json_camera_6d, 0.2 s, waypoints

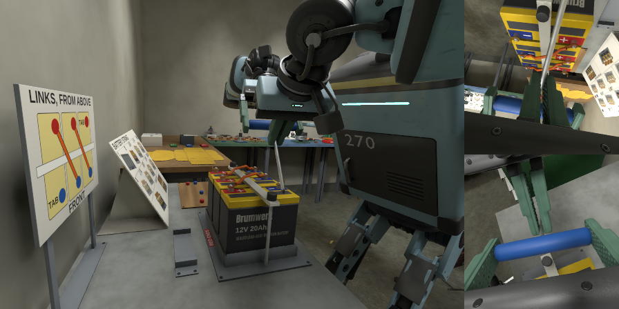R 83 -56 442, 3 83 -56, -99 -3 -10, 99. L 84 -32 417, -10 56 82, -99 -3 -10, 5. Base. Camera 352, 5 -98 -19
{"right": {"position": [0.083, -0.056, 0.442], "rotation": [0.099, -0.560, -0.822, -0.995, -0.035, -0.096], "gripper": 0.099}, "left": {"position": [0.084, -0.032, 0.417], "rotation": [0.030, 0.826, -0.563, -0.995, -0.029, -0.096], "gripper": 0.005}, "base": [0.000, 0.000, 0.000]}

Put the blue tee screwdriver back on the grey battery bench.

{"right": {"position": [0.081, -0.056, 0.442], "rotation": [0.098, -0.560, -0.823, -0.995, -0.039, -0.092], "gripper": 0.089}, "left": {"position": [0.085, -0.032, 0.417], "rotation": [0.030, 0.826, -0.563, -0.995, -0.028, -0.094], "gripper": 0.000}, "base": [0.000, 0.000, 0.000]}
